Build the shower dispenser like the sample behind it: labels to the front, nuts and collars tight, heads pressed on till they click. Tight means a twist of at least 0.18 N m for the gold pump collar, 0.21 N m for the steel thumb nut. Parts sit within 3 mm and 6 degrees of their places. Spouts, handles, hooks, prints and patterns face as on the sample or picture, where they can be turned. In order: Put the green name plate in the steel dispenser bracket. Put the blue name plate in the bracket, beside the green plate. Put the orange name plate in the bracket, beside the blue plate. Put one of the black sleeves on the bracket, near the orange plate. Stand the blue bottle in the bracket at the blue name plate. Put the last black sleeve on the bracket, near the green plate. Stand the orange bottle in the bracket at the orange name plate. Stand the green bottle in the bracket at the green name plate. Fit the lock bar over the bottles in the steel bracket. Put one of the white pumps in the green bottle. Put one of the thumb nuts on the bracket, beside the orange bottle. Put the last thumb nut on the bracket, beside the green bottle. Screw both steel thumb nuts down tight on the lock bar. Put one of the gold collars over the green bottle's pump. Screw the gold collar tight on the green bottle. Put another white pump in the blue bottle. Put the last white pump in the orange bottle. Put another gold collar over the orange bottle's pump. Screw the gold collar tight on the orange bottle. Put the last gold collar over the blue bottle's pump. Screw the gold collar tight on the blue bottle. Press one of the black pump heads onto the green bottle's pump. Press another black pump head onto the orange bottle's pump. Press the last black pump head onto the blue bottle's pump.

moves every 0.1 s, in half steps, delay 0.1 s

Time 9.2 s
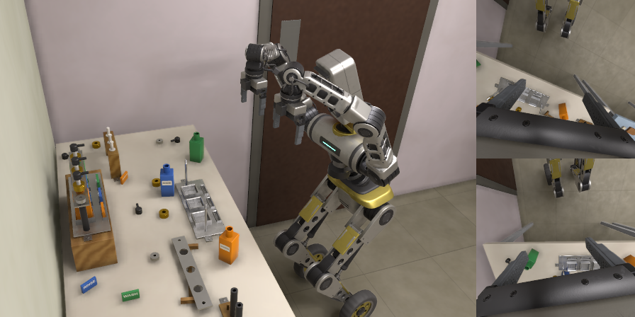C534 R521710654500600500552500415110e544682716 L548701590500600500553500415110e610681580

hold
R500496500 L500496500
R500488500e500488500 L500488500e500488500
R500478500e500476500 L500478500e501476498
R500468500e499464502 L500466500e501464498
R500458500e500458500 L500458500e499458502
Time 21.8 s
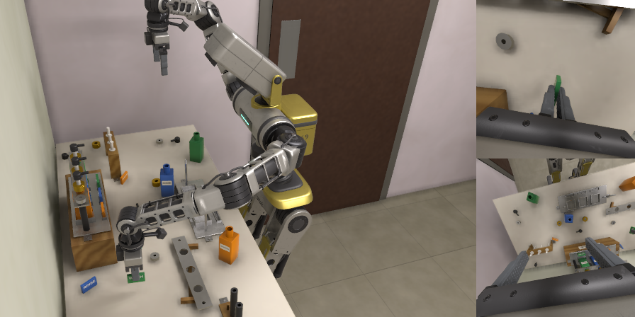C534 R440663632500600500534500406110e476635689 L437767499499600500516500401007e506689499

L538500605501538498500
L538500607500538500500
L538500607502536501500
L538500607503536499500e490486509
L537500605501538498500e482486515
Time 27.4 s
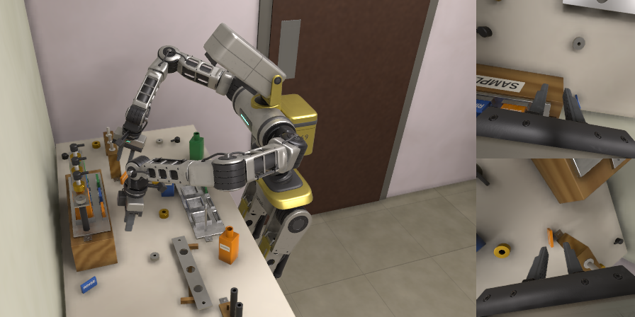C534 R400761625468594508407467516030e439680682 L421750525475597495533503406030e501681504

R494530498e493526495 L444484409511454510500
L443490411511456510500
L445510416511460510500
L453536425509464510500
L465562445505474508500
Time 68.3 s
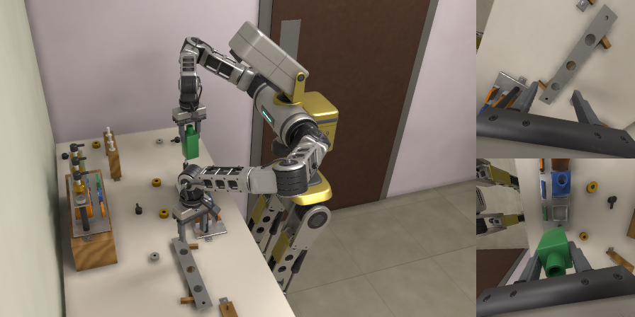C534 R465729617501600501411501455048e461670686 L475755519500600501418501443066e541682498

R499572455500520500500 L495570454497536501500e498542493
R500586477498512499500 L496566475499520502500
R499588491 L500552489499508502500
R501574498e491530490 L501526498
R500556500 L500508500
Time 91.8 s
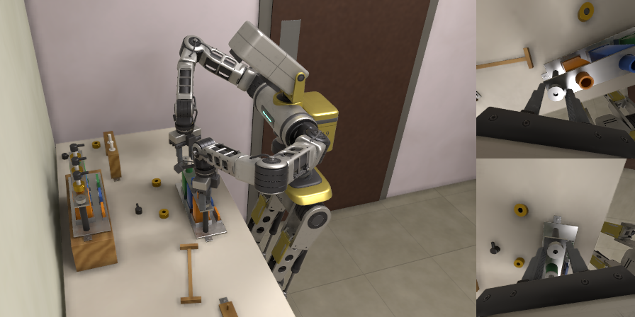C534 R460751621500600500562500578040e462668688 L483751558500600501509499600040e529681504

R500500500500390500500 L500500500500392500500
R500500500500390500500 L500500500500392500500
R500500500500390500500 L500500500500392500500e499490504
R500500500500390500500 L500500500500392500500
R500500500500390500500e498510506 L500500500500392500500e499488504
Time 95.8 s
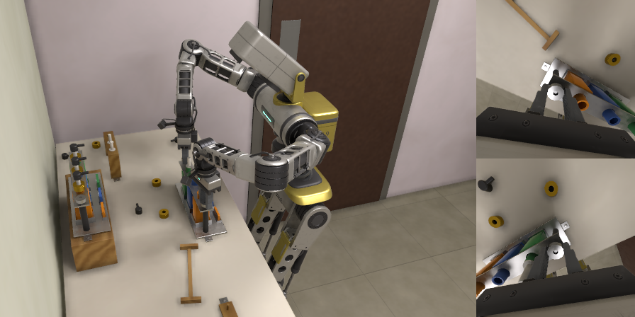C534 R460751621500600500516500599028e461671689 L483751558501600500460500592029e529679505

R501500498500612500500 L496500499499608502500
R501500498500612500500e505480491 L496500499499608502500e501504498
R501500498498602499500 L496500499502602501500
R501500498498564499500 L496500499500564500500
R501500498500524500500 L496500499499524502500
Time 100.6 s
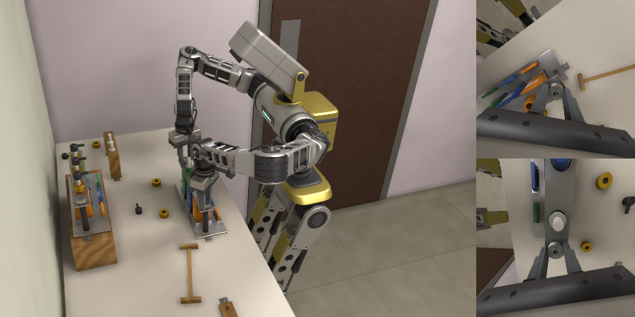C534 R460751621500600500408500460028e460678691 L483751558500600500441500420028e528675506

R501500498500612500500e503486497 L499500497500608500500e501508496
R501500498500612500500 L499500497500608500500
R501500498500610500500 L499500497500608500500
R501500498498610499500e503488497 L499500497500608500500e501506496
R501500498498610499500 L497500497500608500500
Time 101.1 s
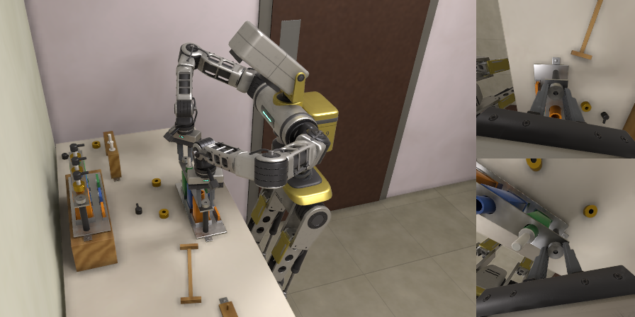C534 R460751621500600500418500557028e460675690 L483751558500600500400500506028e528678505

R501500498501610498500 L497500497500608500500
R501500498501610498500e504486495 L497500497500608500500e501506496
R501500498498610499500 L497500497500608500500
R501500498500612500500 L497500497499608502500
R501500498500612500500 L495500496501608503500e500506500
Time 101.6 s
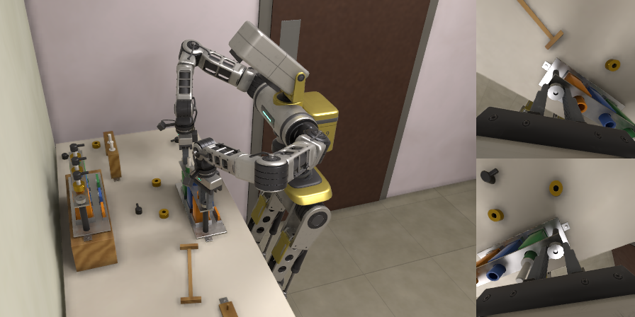C534 R460751621500600500506500600028e461671689 L483751558501600500451500587028e529681504

R501500498498610499500 L494500498500608500500
R501500498500610500500e506480489 L494500498499608502500
R501500498500602500500 L494500498501600503500
R501500498498566499500 L496500499501564503500
hold
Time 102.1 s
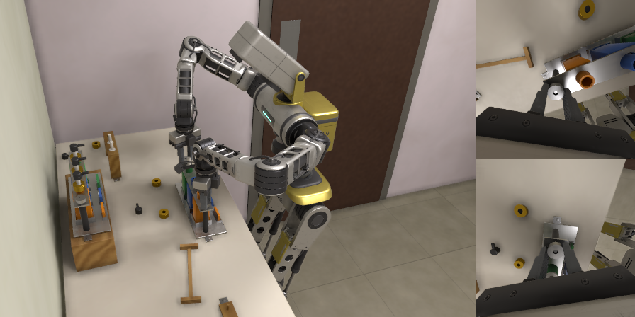C534 R460751621500600500585500552028e462667687 L483751558501600500542500591028e529682504

L496500501502504501500
hold
hold
L500500500500500500500
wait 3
R501500498500492500512 L498500499500492500512
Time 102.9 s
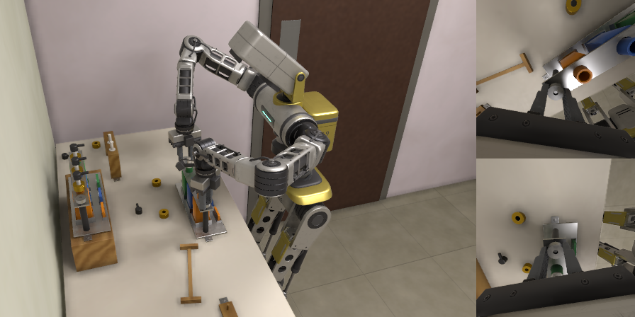C534 R460751621500600500588500548028e462667688 L483751558501600500547500588028e529682504

R501500498500478500500 L496500501500478500500
R500500500500444500500 L496500501500444500500
R499500502500410500500 L500500500500410500500
R499500502500392500500 L500500500500394500500e502492501
R500500500500390500500 L500500500500392500500
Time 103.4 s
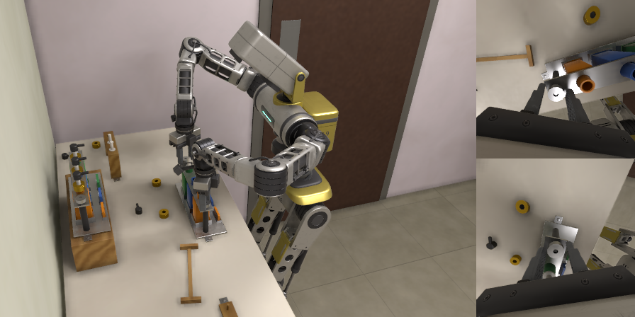C534 R460751621500600500554500584040e461670689 L483751558501600500499500600040e528682504

R500500500500390500500e496512505 L500500500500392500500
R498500499500390500500 L500500500500392500500
R498500499500390500500 L500500500500392500500e501486503
R500500500500390500500 L500500500500392500500
R500500500498390499500e498510506 L500498500500392500500
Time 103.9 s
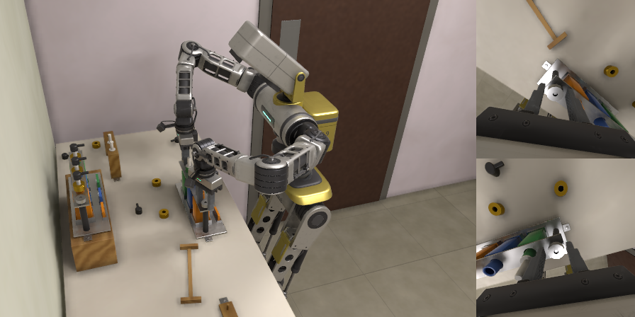C534 R460751621500600500457500590040e460674690 L483751558500600500415500553040e529679505

R500500500500390500500 L500500500500392500500
R500500500499390502500 L500500500500392500500
R500500500500390500500 L500500500500392500500e499492504
R500500500500390500500 L500500500500392500500
R500500500500390500500e499506502 L500500500500392500500e498488506
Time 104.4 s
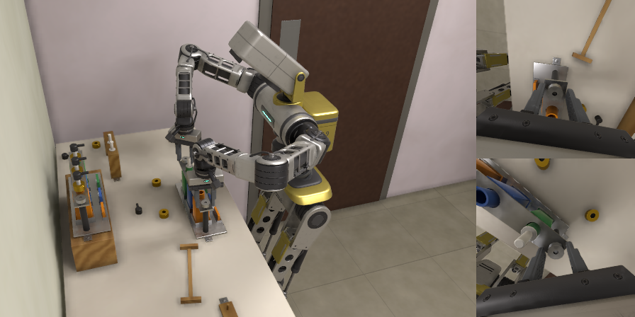C534 R460751621500600500401500511040e460678691 L483751558500600500409500458040e529678505

R500500500500390500500 L500500500500392500500
R500500500500390500500 L500500500500392500500
R500500500500390500500 L500500500501392498500e499488504
R500500500500388500500 L500500500500392500500
R500500500498388499500e499506502 L500500500500392500500
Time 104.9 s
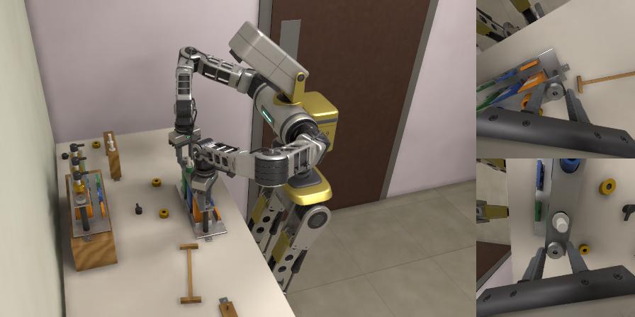C534 R460751621500600500439500421040e459680691 L483751558500600500487500401040e528675506

R500500500498390499500 L502502501500392500500
R500500500500390500500 L500500500500392500500e500486506
R500502500500398500478 L500500500500400500478
R500500500500442500500 L498498499500444500500
R501500498499498502500 L500498500500498500500
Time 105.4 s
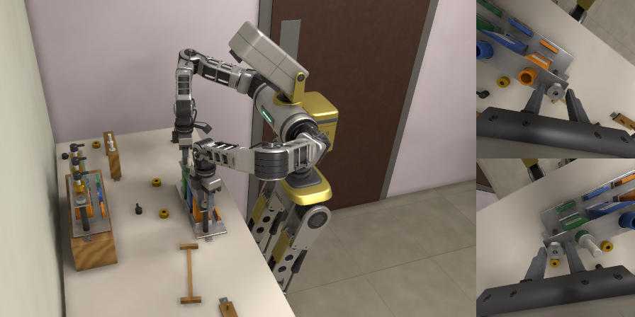C534 R460751621501600500529500404028e459682692 L483751558500600500572500430040e528672507

R501500498500552500500e501490496 L500500500500552500500
R501500498500590500500 L500502500500588500500
R501500498500608500500 L500502500502604501500e501508496
R501500498500612500500 L500502500502608501500
R501500498500612500500 L500502500500608500500
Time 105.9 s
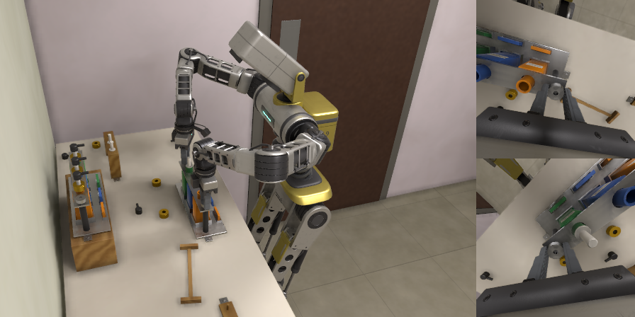C534 R460751621500600500466500406028e459680692 L483751558500600500517500401028e528674506

R501500498500610500500e502488494 L500502500500608500500
R501500498500610500500 L498502499500608500500
R501500498500610500500 L499502497500608500500e501506498
R501500498500610500500 L499502497500608500500
R501500498500610500500e503486499 L499502497500608500500
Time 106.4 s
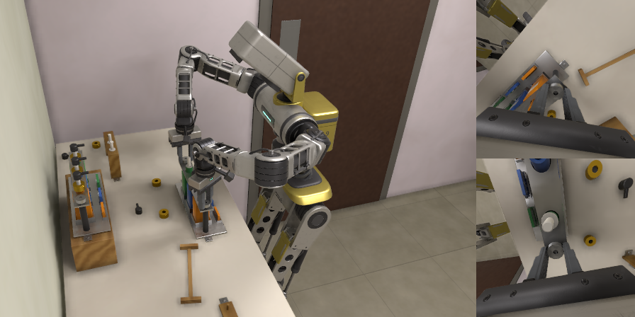C534 R460751621500600500402500480028e460678691 L483751558500600500426500433028e528677505

R501500498500610500500 L499502497500608500500
R501500498500610500500 L499502497500608500500e501506496
R501500498500612500500 L499502497500608500500
R501500498500612500500e503486497 L497502497500608500500
R501500498498610499500 L497502497500608500500
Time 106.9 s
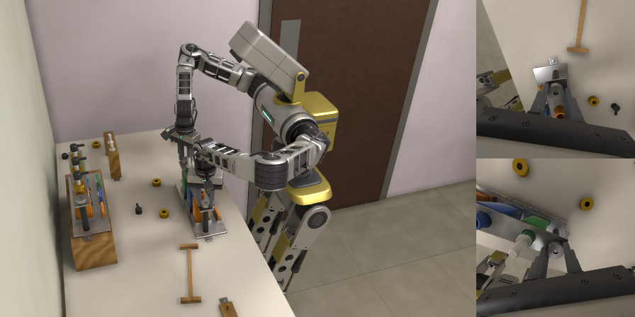C534 R460751621500600500432500573028e460675690 L483751558500600500403500526028e529680505

R501500498498610499500 L497502497500608500500e501506498
R501500498501610498500e504484495 L497502497500608500500
R501500498501610498500 L497502497500608500500
R501500498498610499500 L497502497499608502500
R501500498500610500500 L496502499499608502500e497504501
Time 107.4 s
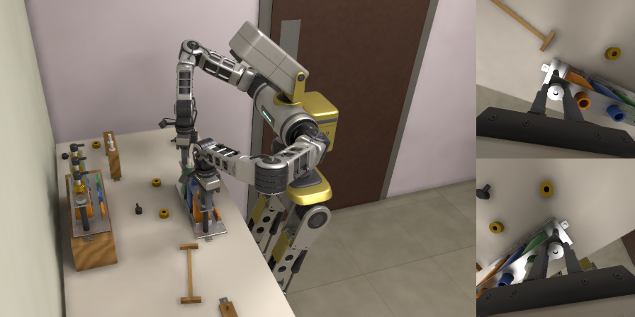C534 R460751621500600500526500597028e461671689 L483751558501600500470500595028e529682504

R501500498500610500500 L496502499499608502500
R501500498500604500500e505482491 L496502499500602500500
R501500498498566499500 L496502499500564500500
R501500498498524499500
L496502499501504503500
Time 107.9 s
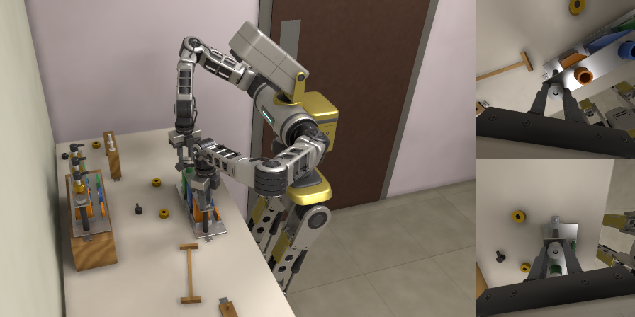C534 R460751621500600500587500549028e462668688 L483752558501600500546500589028e529683504

hold
hold
L500500500500500500500
hold
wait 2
R501500498500492500512 L498500499500490500512
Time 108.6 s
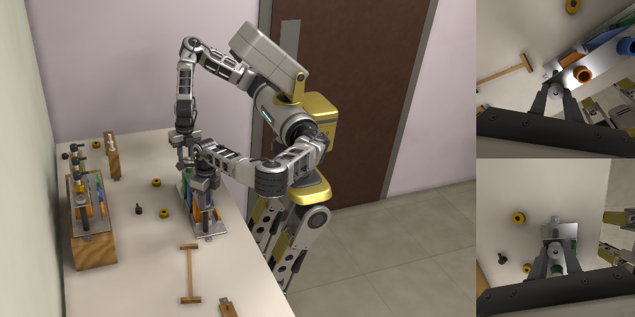C534 R460751621500600500588500548028e462668688 L483752558500600500547500588028e529683504

R501498498500478500500 L496500499500476500500
R500500500500442500500 L498500499500444500500
R497500501498410499500 L499500502500412500500
R499500502498394499500 L499500502500396500500e499490502
R500500500500390500500 L500500500500392500500
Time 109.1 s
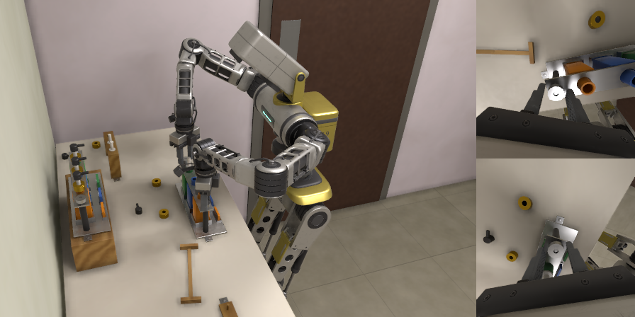C534 R460751621500600499546500589040e461671689 L483752558500600500490500599040e529682504

R500500500500388500500 L501500498500392500500
R500500500500390500500e497510503 L500502500500392500500e501492503
R500500500499390502500 L500500500500392500500
R500500500499390502500 L500498500500392500500
R500500500500390500500 L500500500500392500500e499492504
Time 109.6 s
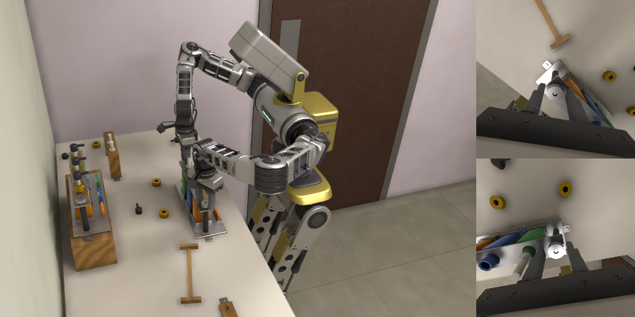C534 R460751621500600500448500585040e460675690 L483751558500600500411500545040e529681504

R500500500500390500500 L500500500500392500500
R500500500500390500500e499506504 L500500500500392500500
R500500500500390500500 L500500500500392500500
R500500500500390500500 L500500500500392500500e499488504
R500500500500390500500 L500500500500392500500
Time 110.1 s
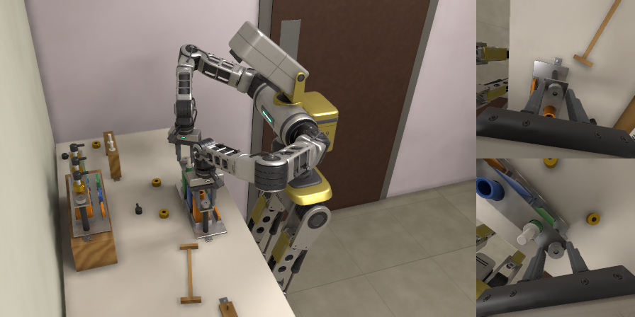C534 R460751621500600500400500500040e460677691 L483752558500600500414500449040e529678505

R500500500500390500500 L500500500500392500500
R500500500500390500500e499508504 L500500500500392500500e499492504
R500502500498390499500 L500500500502392501500
R500500500498390499500 L500500500502392501500e500486506
R500500500500388500500 L500500500501392498500
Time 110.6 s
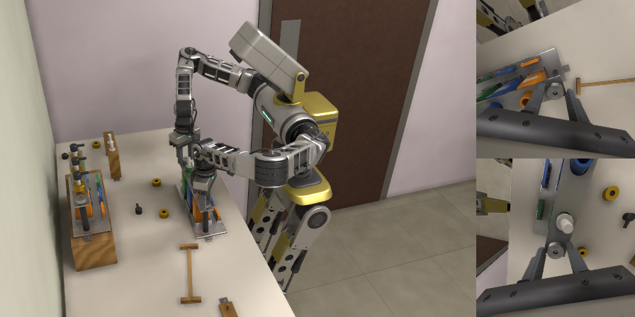C534 R460751621501600499447500415040e459681692 L483752558500600500496500400040e529676506

R500500500499388502500e500500500 L498498499500392500500
R500502500500390500500 L500500500500392500500
R500500500500400500478 L502500501500400500478
R500500500500442500500 L500500500500444500500
R500500500500496500500 L500500500500498500500e499494504
